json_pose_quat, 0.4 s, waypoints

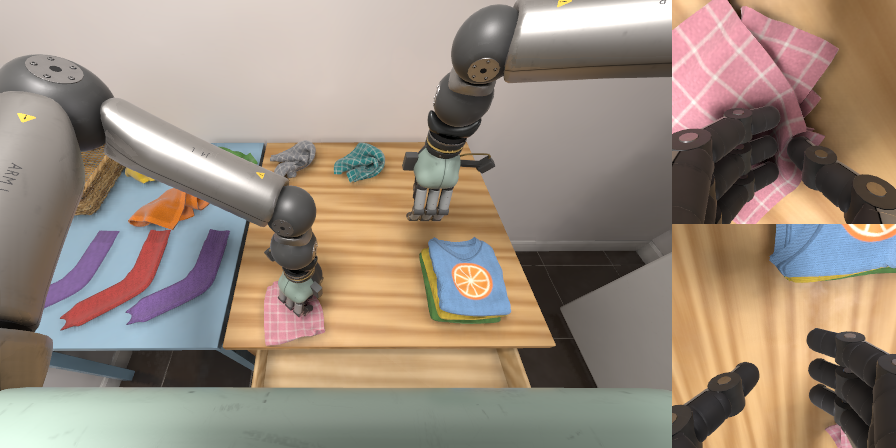R 494 -177 1002, 0 0 -100, -100 1 0, 35, tips 0 -27 145, 23 25 147, 0 25 146, -23 25 146. L 360 71 821, 0 1 -100, 75 -66 -1, 6, tips 0 12 145, 23 -12 147, 0 -12 147, -23 -10 147. Base. Head 0 54. Camera 127 -1 1446, 58 0 -82, 0 -100 0
{"right": {"position": [0.494, -0.177, 1.002], "rotation": [0.001, -0.705, 0.709, 0.002], "gripper": 0.035, "thumb": [0.000, -0.027, 0.145], "index": [0.023, 0.025, 0.147], "middle": [0.000, 0.025, 0.146], "ring": [-0.023, 0.025, 0.146]}, "left": {"position": [0.360, 0.071, 0.821], "rotation": [0.005, -0.912, -0.411, 0.000], "gripper": 0.006, "thumb": [0.000, 0.012, 0.145], "index": [0.023, -0.012, 0.147], "middle": [0.000, -0.012, 0.147], "ring": [-0.023, -0.010, 0.147]}, "base": [0.000, 0.000, 0.000], "head": [0.001, 0.950]}

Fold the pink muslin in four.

{"right": {"position": [0.495, -0.177, 1.002], "thumb": [0.000, -0.028, 0.145], "ring": [-0.023, 0.026, 0.147]}, "left": {"position": [0.358, 0.072, 0.819], "rotation": [0.003, -0.912, -0.411, 0.000], "gripper": 0.000, "thumb": [0.000, 0.009, 0.145], "index": [0.023, -0.005, 0.147], "middle": [0.000, -0.005, 0.147], "ring": [-0.023, -0.002, 0.147]}, "head": [0.003, 0.950]}
